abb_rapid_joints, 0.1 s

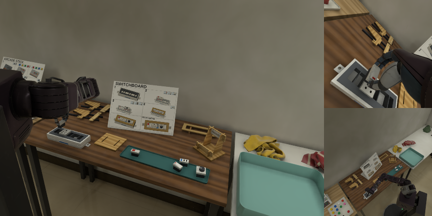R joints 76 12 -106 82 41 -77 107, 560 -2 104, 0 0 -100, 93 -38 0, 39, tips 13 13 105, 20 65 105, 5 65 105, -9 35 47, -18 35 43. Torso joints 809. Base. Camera -510 -399 722, 89 -13 -44, -11 -99 7
MoveAbsJ [76.3,12.4,-106.1,81.6,40.8,-76.8,106.6], vmax, fine, tool0;
g_MoveTo 39.2;
Set_thumb [12.6,13.0,104.7];
Set_index [20.1,64.8,105.4];
Set_middle [5.4,65.0,105.4];
Set_ring [-8.8,35.0,47.2];
Set_little [-18.4,35.2,42.5];
Set_torso [808.9];
Set_base [0.0,0.0,0.0];

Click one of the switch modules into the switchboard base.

MoveAbsJ [76.6,9.1,-108.5,78.4,42.6,-77.0,110.6], vmax, fine, tool0;
g_MoveTo 24.6;
Set_thumb [14.5,38.2,98.5];
Set_index [18.8,51.6,102.6];
Set_middle [4.5,51.9,101.3];
Set_ring [-9.0,35.2,47.2];
Set_little [-18.1,35.2,42.4];
Set_base [-0.1,-0.2,0.0];
